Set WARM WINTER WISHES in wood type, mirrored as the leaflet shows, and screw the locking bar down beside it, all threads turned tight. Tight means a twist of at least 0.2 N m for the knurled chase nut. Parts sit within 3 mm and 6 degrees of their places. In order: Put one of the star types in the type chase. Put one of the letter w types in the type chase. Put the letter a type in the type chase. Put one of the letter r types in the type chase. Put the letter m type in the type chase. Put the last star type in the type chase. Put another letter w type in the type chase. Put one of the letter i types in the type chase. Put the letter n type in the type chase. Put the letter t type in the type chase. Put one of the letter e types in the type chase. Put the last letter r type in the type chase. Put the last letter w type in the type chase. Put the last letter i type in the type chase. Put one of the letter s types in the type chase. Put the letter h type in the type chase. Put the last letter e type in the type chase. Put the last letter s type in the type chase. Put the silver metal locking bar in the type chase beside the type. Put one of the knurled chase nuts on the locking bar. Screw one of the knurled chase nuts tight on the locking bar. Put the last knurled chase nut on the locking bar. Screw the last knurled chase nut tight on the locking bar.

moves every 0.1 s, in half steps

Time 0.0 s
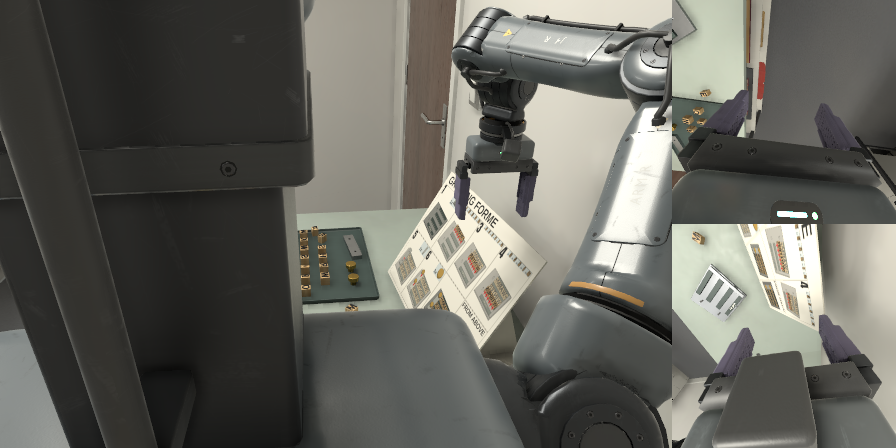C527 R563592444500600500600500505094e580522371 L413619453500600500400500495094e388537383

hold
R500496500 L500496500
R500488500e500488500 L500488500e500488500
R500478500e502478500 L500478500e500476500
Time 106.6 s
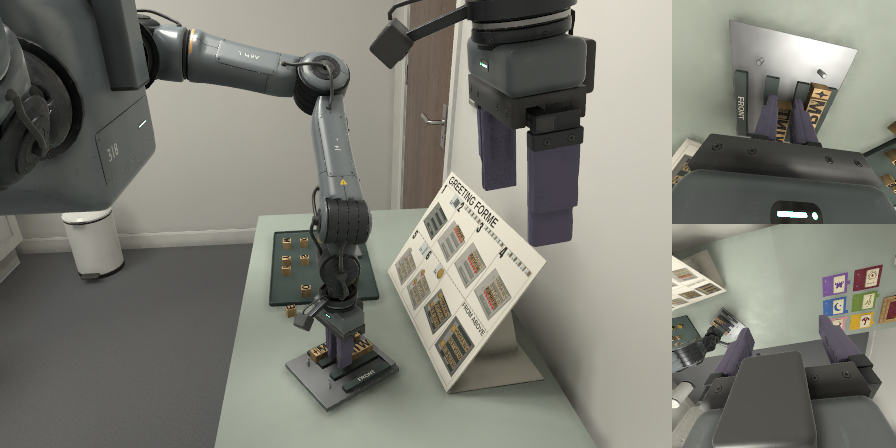C527 R535542344515599499504499400094e454468318 L497666439500600500442500581021e492546494

hold
hold
L500500500500500500510
L500500500500500500507
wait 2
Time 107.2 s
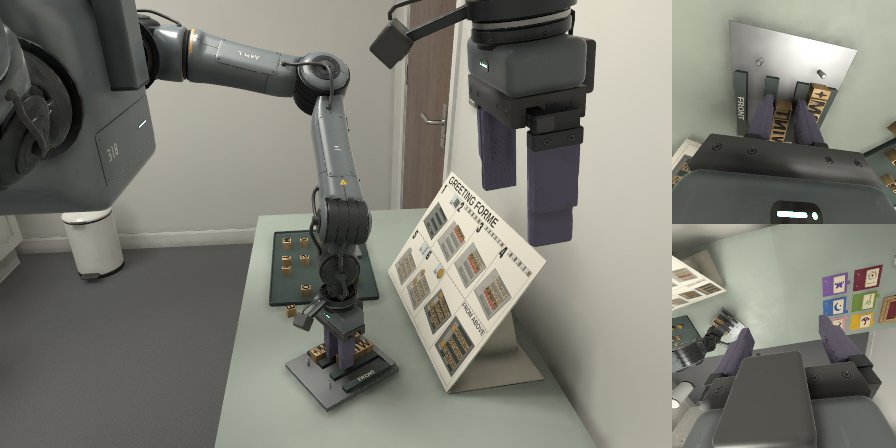C527 R535542344515599499504499400094e454468318 L497666439500600500442500581031e492546494

hold
hold
hold
hold
L500492500
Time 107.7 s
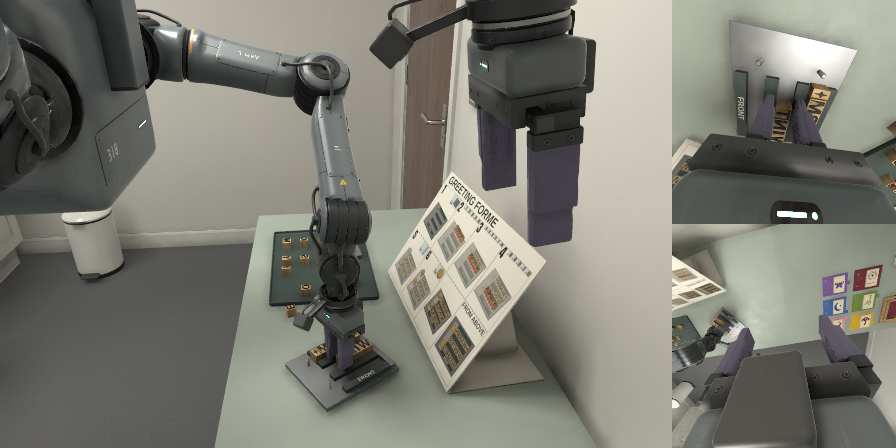C527 R535542344515599499504499400094e454468318 L497666439500600500442500581028e492546494

L500484502500500500506
L497474508500494498500
L489466519500484500500
L474472540500470500500
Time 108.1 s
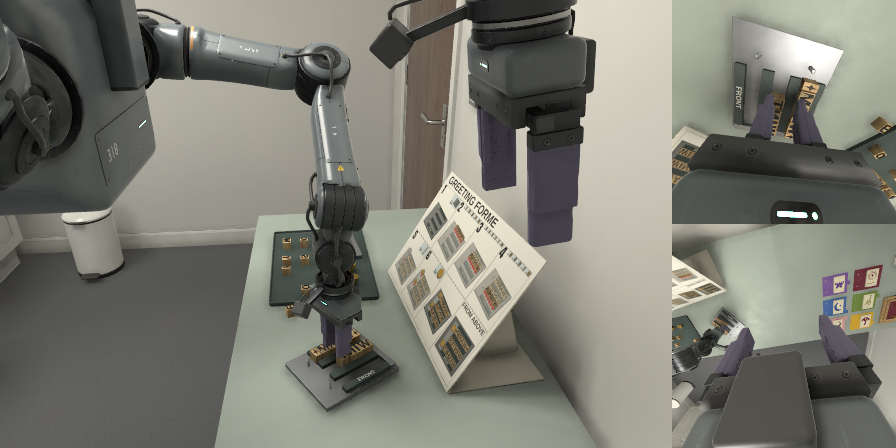C527 R535542344515599500504499400094e454468318 L496659442500600500435500576034e492542497

L464484562500456500500
L451494581500438500500
L446498592500422500500
L444500594500416500500
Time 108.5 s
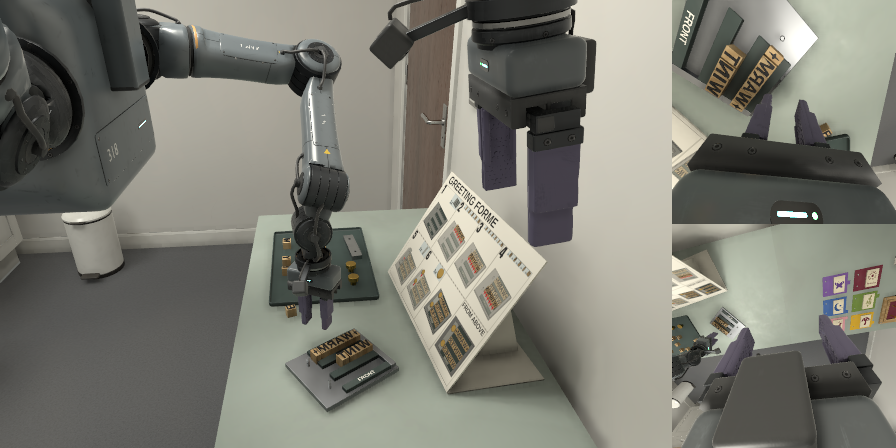C527 R535542344515599500504499400094e454468318 L485658461500600500406500534034e488543517

L446502592500418500500
L451504581500426500500
L458504571500438500500
L464506558500452502500e446516568
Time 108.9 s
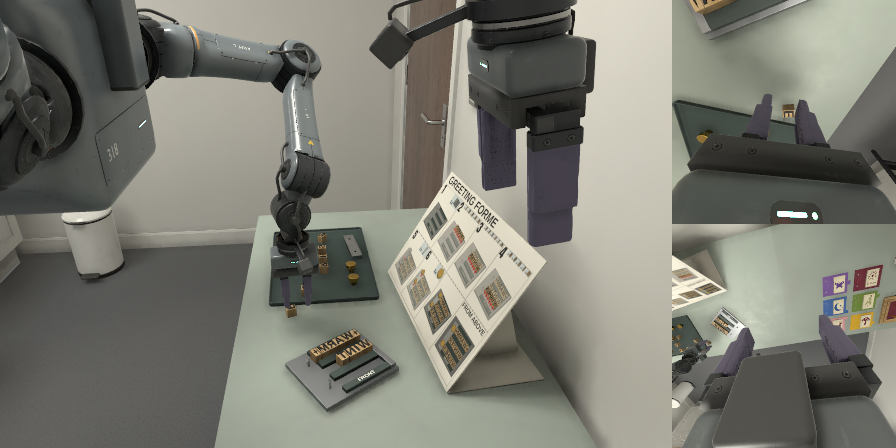C527 R535542344515599500504499400094e454468318 L474659478500600500402500481034e476545537

L469510550500462500500e446518562
L476514538500474500500
L486516527500482500500
L495516514500490500500
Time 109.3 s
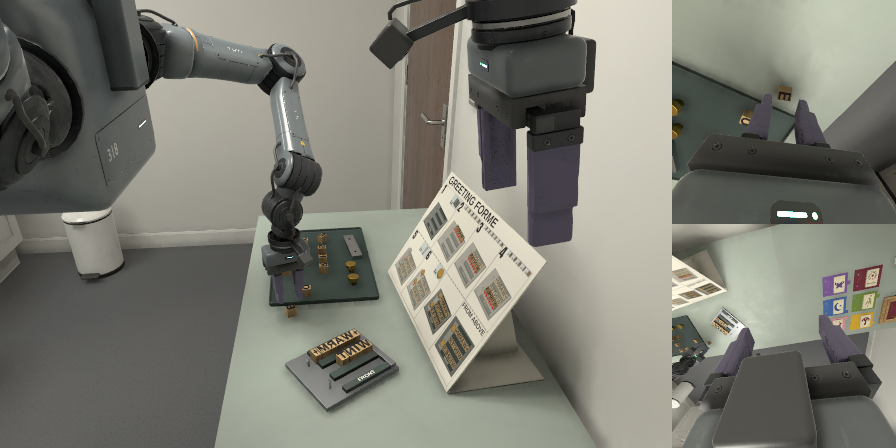C527 R535542344515599500504499400094e454468318 L470662486500600500407500463034e467548547

L496516506500496500500
L498510500500498500500
L500506500
hold
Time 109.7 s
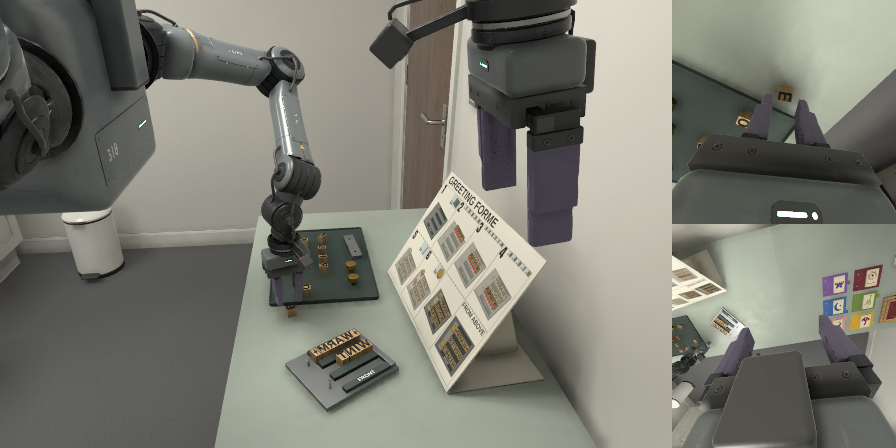C527 R535542344515599499504499400094e454468318 L470664486500600500408500462034e466550547

hold
hold
L500506500
L502514500
L502520500
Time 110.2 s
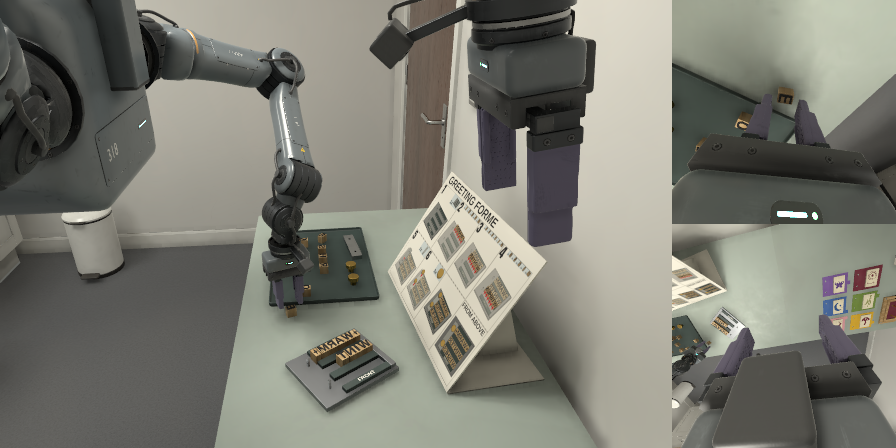C527 R535542344515599499504499400094e454468318 L470666486500600500408500462034e466551547

L500522500500500500481
L500518500
L500510500
L500504500
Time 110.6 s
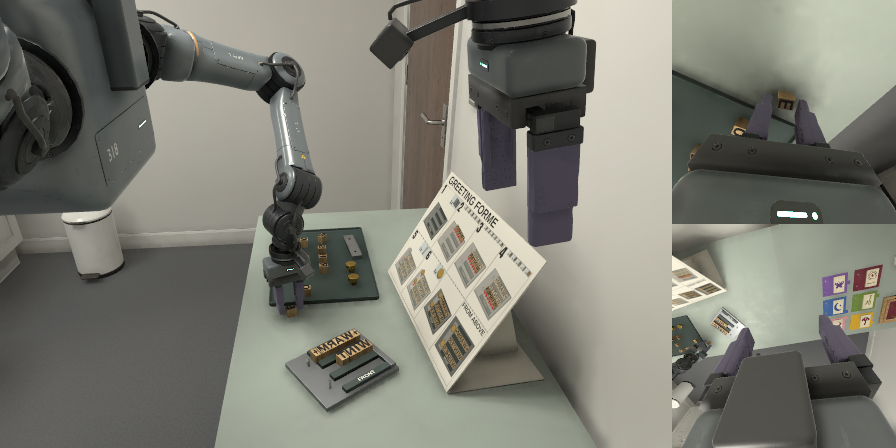C527 R535542344515599499504499400094e454468318 L470669486500600500408500462034e467553546

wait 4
L500500500500500500491
hold
hold
L500492500
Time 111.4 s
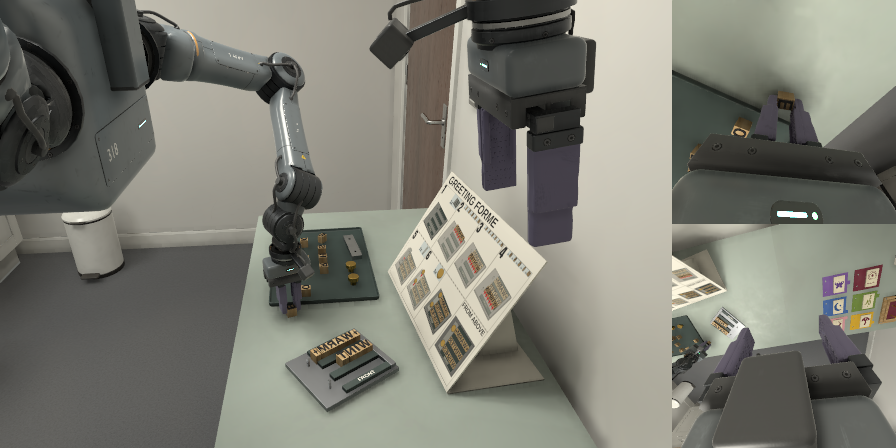C527 R535542344515599499504499400094e454468318 L470669486500600500408500462021e466553546

L500480500
L502464498500496500500
L504454496500490500500
L513458477502476498500
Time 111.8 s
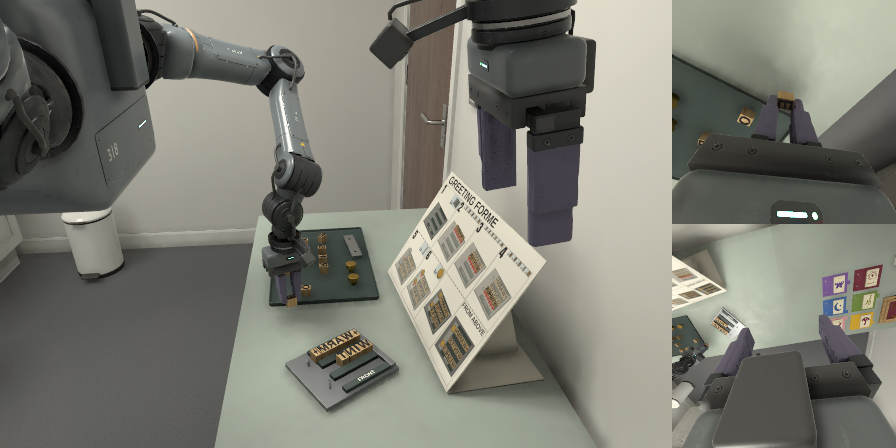C527 R535542344515599500504499400094e454468318 L470661485501600500410501456021e466549547

L521468455502460498500
L532478434502442498500
L539486423504424496500e555518420
L541492417508412495500
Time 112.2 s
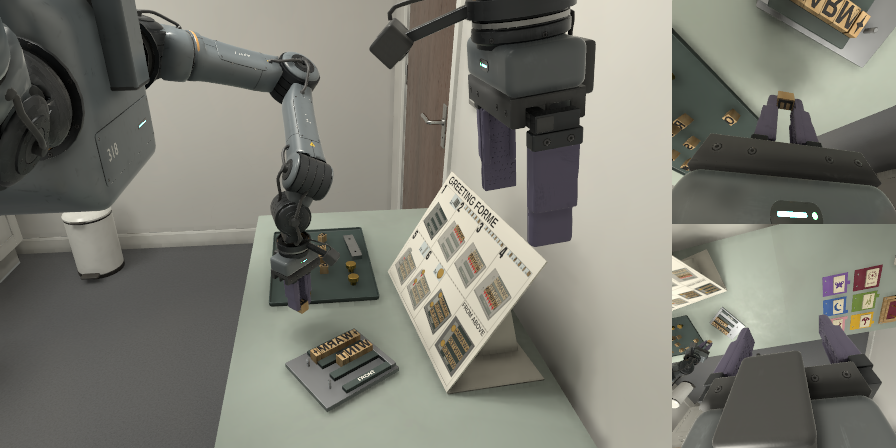C527 R535542344515599499504499400094e454468318 L478656470502600503442504419021e475551536

L541494415508406495500
L537494417506404498500e547506397
L537494421506406498500e549480391
L535494428508416499500e540476399
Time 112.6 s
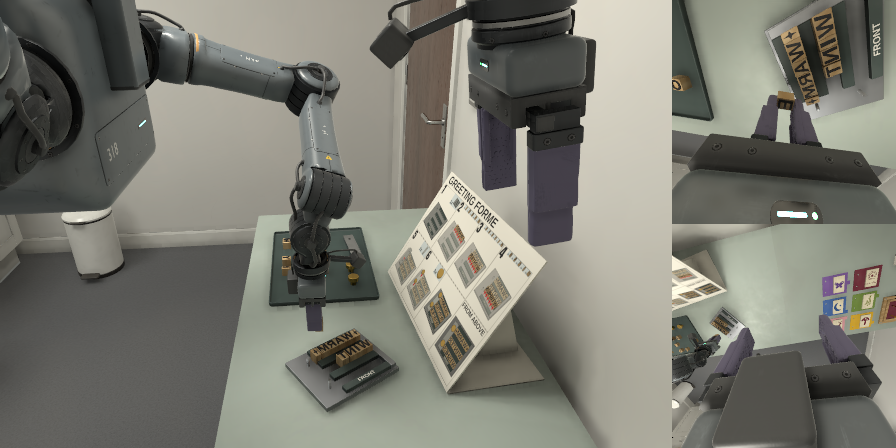C527 R535542344515599499504499400094e454467318 L486655452499600510509510401021e486553513

L532498432506426502500e526484410
L526502440504440502500e517486425
L523504448502454500500e508496441
L518510461502466500500e501508458
